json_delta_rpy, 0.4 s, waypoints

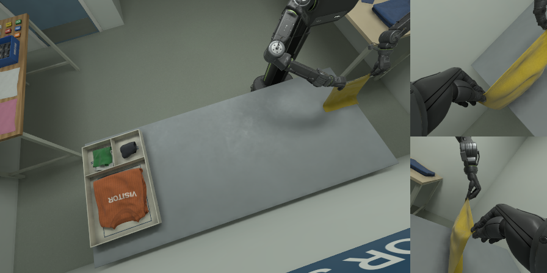R 497 -30 194, -1 47 -88, 24 86 46, 0, tips 10 36 105, 19 42 105, 3 45 108, -11 38 102, -23 40 92. L 480 193 197, 9 -6 -99, -99 9 -9, 0, tips 13 -34 106, 18 -43 106, 3 -39 106, -11 -38 103, -24 -40 92. Base. Camera 994 -907 1187, -36 2 -93, 23 97 -7

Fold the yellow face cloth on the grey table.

{"right": {"position": {"x": -39.9, "y": -3.1, "z": -41.4}, "rotation": {"roll": -1.9, "pitch": 1.0, "yaw": 1.0}, "thumb": {"thumb_x": 3.8, "thumb_y": 15.8, "thumb_z": -5.1}, "index": {"index_x": -2.1, "index_y": -8.4, "index_z": -3.3}, "middle": {"middle_x": 0.7, "middle_y": -8.6, "middle_z": -4.0}, "ring": {"ring_x": 0.0, "ring_y": -0.1, "ring_z": 0.0}, "little": {"little_x": 0.1, "little_y": 0.0, "little_z": 0.0}}, "left": {"position": {"x": -39.6, "y": -2.7, "z": -41.3}, "rotation": {"roll": 0.0, "pitch": 0.7, "yaw": 0.0}, "thumb": {"thumb_x": 0.7, "thumb_y": -16.5, "thumb_z": -5.7}, "index": {"index_x": -0.9, "index_y": 9.6, "index_z": -4.1}, "middle": {"middle_x": 0.8, "middle_y": 4.2, "middle_z": -2.4}, "ring": {"ring_x": 0.0, "ring_y": 0.1, "ring_z": 0.0}, "little": {"little_x": 0.1, "little_y": 0.0, "little_z": 0.0}}, "base": {"forward": -0.3, "left": 0.4, "turn_left": 0.0}}
